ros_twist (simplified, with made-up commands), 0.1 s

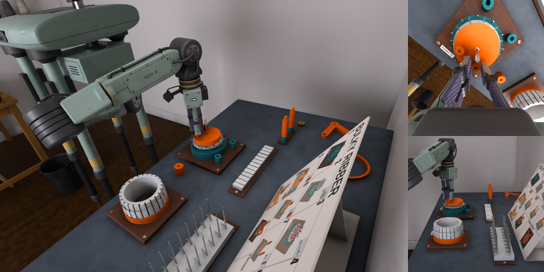R 527 52 107, 0 0 -100, 72 -69 0, 19. Base. Camera 983 -438 516, -55 62 -55, 79 60 -11

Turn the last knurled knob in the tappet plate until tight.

twist: {linear: {x: 0.004, y: 0.005, z: -0.005}, angular: {x: 0.02, y: 0.00, z: 2.27}}
gripper: {position: 0.018}
cmd_vel: {linear: {x: 0.000, y: 0.000}, angular: {z: 0.00}}
